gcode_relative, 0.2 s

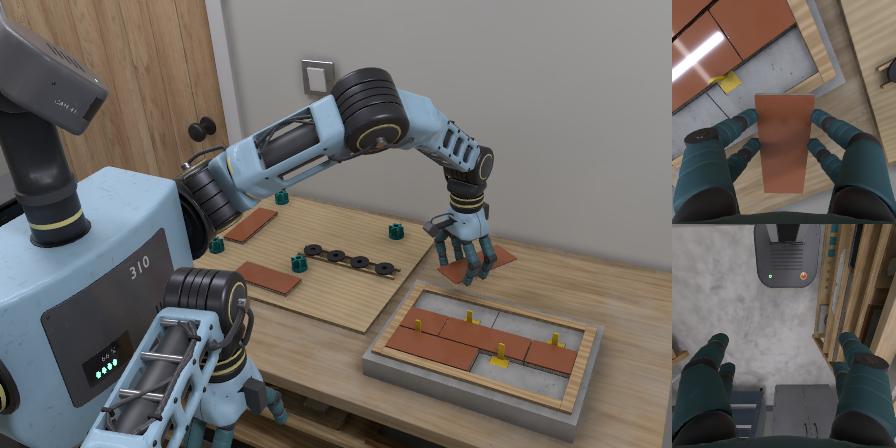R 285 -20 211, 0 0 -100, 0 100 0, 112, tips 19 -66 131, 19 66 131, -19 66 131, -19 -66 131. L 359 581 104, -1 0 -100, -85 53 0, 52, tips 19 35 131, 19 -34 131, -19 -34 131, -19 34 131. Base. Camera 676 -406 832, -44 73 -52, 88 47 -7

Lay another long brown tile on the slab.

T2 G91 G1 X31.1 Y-13.2 Z0.0 A-0.3 B-0.1 C-15.3 S37.2
